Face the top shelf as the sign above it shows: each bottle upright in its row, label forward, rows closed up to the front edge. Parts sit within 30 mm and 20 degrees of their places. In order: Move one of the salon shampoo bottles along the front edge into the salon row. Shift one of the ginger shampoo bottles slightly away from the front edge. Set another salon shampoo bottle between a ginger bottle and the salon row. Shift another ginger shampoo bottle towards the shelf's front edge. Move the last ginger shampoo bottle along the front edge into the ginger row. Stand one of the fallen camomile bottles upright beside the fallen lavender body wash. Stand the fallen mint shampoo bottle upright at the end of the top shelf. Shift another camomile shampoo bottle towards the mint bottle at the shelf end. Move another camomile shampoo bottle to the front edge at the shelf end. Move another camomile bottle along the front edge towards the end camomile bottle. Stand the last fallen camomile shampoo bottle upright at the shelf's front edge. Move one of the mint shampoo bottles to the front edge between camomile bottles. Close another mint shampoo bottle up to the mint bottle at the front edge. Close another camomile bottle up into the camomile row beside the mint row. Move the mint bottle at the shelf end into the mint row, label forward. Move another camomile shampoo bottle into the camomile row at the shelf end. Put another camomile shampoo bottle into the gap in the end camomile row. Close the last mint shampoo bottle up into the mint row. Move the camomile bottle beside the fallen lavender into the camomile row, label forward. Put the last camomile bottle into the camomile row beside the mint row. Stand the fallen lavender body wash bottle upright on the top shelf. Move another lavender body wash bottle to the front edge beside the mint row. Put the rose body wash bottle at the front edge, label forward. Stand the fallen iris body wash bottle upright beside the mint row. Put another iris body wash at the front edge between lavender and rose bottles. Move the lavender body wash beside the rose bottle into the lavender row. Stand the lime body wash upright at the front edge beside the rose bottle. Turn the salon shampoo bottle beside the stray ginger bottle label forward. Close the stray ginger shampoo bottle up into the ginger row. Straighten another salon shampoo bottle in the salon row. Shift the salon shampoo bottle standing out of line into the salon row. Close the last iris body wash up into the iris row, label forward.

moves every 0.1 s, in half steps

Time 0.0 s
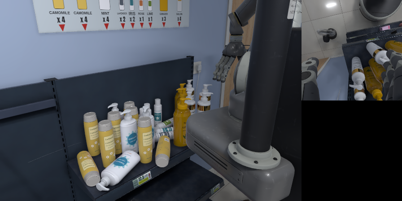C519 R608563525500600500409500458152t500408676i530590678m500590678r470590678e610460432

hold
B498500496
B491500484
B482500469
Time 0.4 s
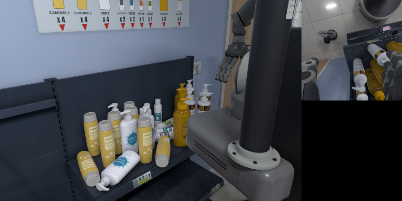C519 R614564522500600500408500461152t500408676i530590678m500590678r470590678e612460430

R506498495 B475501454
R506498495 B469502442
B464502435
B461502433
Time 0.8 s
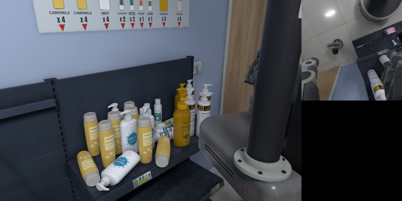C519 R647564499500600500402500478152t500408676i530590678m500590678r470590678e627460411

R499498498 B461502431
B463502432
B466502439
B471502449
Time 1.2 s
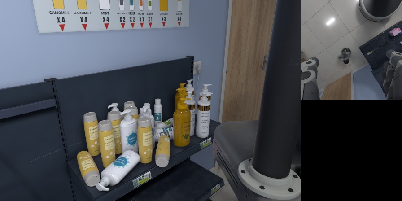C519 R678563467500600500400500498152t500408676i530590678m500590678r470590678e641460384

B479501463
R497500503 B487501478
B496501491
R495500504 B507500495
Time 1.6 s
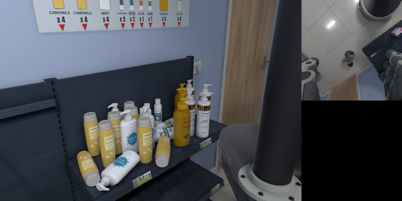C519 R685563457500600500400500504152t500408676i530590678m500590678r470590678e645460373

R497500503 B520500491
B533500484
B544500479
B553499474
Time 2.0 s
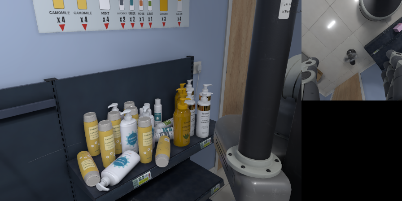C519 R692563468500600500400500508152t500408676i530590678m500590678r470590678e647460384

R502502499 B559499470
B562498469
B561498470
B559499473
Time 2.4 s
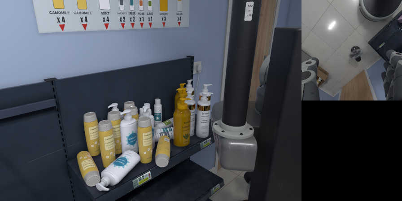C519 R707564484500600500402500518152t500408676i530590678m500590678r470590678e654460405

B554499476
R498498501 B545499477
B534499483
B523500490
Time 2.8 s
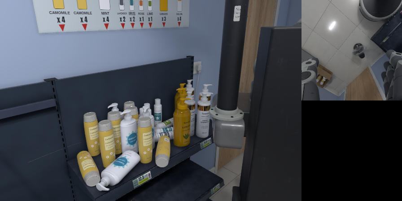C519 R718564495500600500403500524152t500408676i530590678m500590678r470590678e661460420

R497498497 B510500497
B502500505
B499500517
B499500531
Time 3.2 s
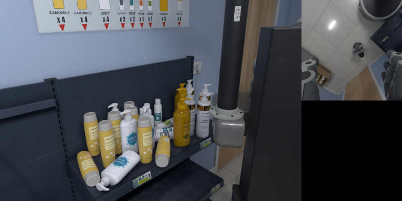C519 R715563499500600500402500521152t500408676i530590678m500590678r470590678e661460424

R498500505 B500500544
R497500503 B501500554
R496500502 B500500561
R498500501 B500500567
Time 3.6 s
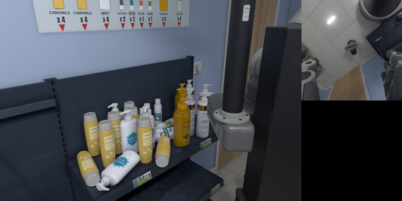C519 R694563519500600500400500504152t500408676i530590678m500590678r470590678e655460434

B500500572
B500500575
R498500501 B499500575
B500500573
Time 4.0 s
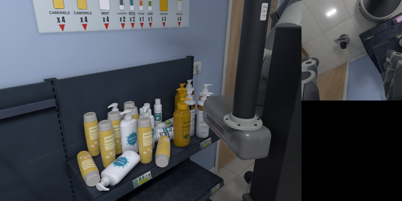C519 R661563538500600500402500481152t500408676i530590678m500590678r470590678e643460447

B500500569
B500500562
B500500554
B500500544
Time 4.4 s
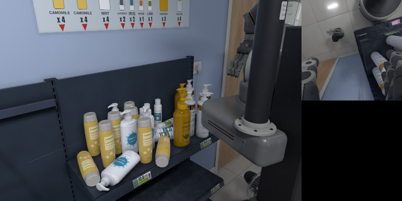C519 R633563548500600500407500464152t500408676i530590678m500590678r470590678e631460455

R502500499 B500500533
R504500498 B500500520
B500500508
R504500500
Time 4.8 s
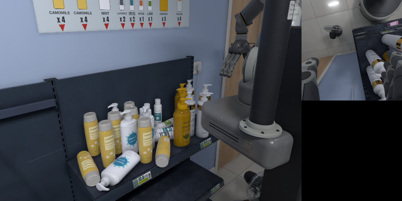C519 R625563550500600500409500459152t500408676i530590678m500590678r470590678e626460457

hold
R500500500
hold
hold
hold
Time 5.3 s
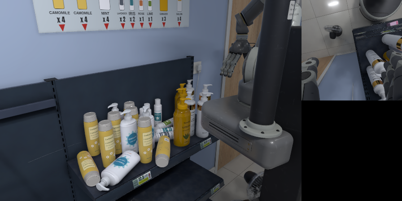C519 R626563550500600500409500459152t500408676i530590678m500590678r470590678e626460457

R497500497500504500500t500508500i500492500m500492500r500492500
R493502494500508500500t500512500i500488500m500488500r500488500
R490502493500510500500t500511500i500489500m500489500r500489500
R488504492500512500500t500509499i500490499m500490499r500490499
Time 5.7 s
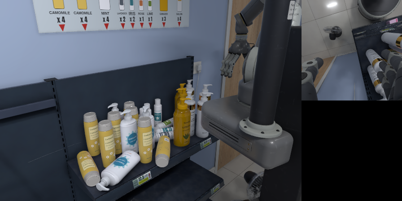C519 R624564549500600500406500465135t500419677i530577679m500577679r470577679e626459457

R482504491500516500500t500507499i500489499m500489499r500489499
R478504486500520500500t500507500i500489500m500489500r500489500
R475504483499526503500t500506500i500488500m500488500r500488500
R472506482499528503500t500507500i500488500m500488500r500488500
